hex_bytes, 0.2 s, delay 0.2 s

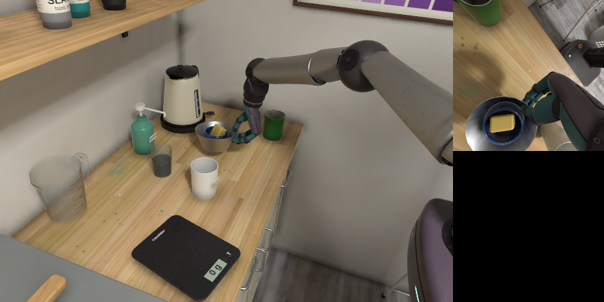R 58 576 942, -67 74 12, 72 68 -14, 0, tips 16 40 123, 20 53 125, 5 53 126, -12 49 122, -28 51 109. Camera 681, 3 56 83, 100 -5 0

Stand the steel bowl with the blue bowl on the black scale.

63F76479B80A784769FFF800800800800800800800800800800800800800800800
